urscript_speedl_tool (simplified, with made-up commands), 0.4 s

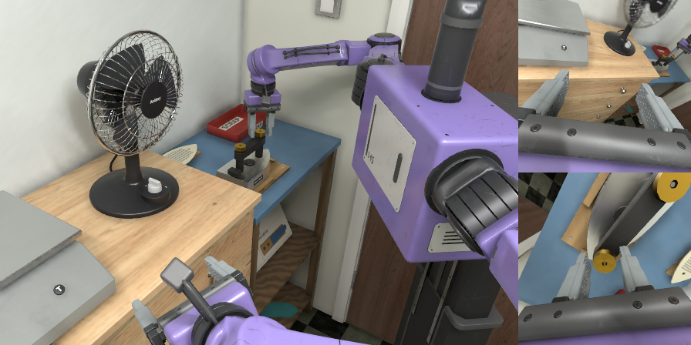R 38 636 1269, 0 100 0, -96 0 -27, 42. L -77 455 450, -46 36 81, 80 -22 56, 94. Base. Camera 775, 3 52 85, 100 -5 0

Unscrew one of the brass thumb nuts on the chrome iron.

right: speedl(in_tool([0.000, 0.000, 0.000, 0.01, -0.01, 0.07]), a=5)
right: rq_move(141)
left: speedl(in_tool([0.000, 0.000, 0.000, 0.00, 0.00, 0.00]), a=5)
left: rq_move(0)
set_base([0.000, 0.000, 0.000])
